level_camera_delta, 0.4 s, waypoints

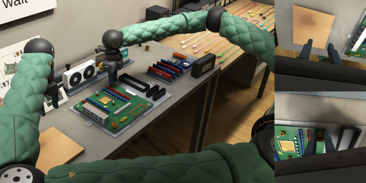R -86 784 1204, 0 100 0, 39 0 92, 21. L -273 648 818, 1 100 0, 65 -1 76, 42. Camera 823, 2 57 82, 100 -3 0

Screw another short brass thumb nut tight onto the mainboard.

R499501500500599500479 L500500500
